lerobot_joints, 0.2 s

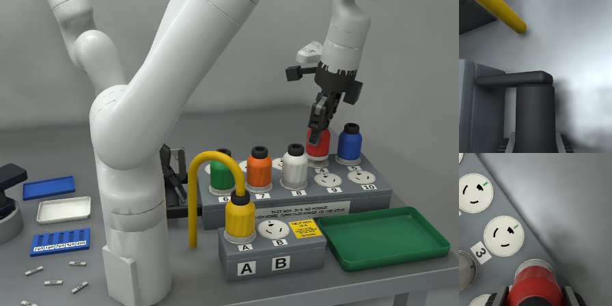R joints -37 38 -34 96 13 56 100, 502 -405 135, -3 17 -98, 99 16 -1, 47. L joints 57 46 -15 110 -42 -5 117, 249 -220 35, 8 -49 -87, -64 64 -43, 29. Camera -339 -800 557, 71 53 -46, 60 -80 0
{"right_j1.pos": -37.4, "right_j2.pos": 37.7, "right_j3.pos": -34.0, "right_j4.pos": 95.9, "right_j5.pos": 12.9, "right_j6.pos": 55.7, "right_j7.pos": 100.4, "right_grip.pos": 55, "left_j1.pos": 57.1, "left_j2.pos": 45.9, "left_j3.pos": -15.4, "left_j4.pos": 109.7, "left_j5.pos": -42.4, "left_j6.pos": -5.1, "left_j7.pos": 116.7, "left_grip.pos": 34}

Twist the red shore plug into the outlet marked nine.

{"right_j1.pos": -38.3, "right_j2.pos": 38.0, "right_j3.pos": -35.0, "right_j4.pos": 95.8, "right_j5.pos": 13.4, "right_j6.pos": 55.9, "right_j7.pos": 103.3, "right_grip.pos": 44, "left_j1.pos": 57.6, "left_j2.pos": 45.8, "left_j3.pos": -14.6, "left_j4.pos": 109.5, "left_j5.pos": -42.7, "left_j6.pos": -4.4, "left_j7.pos": 116.7, "left_grip.pos": 0}
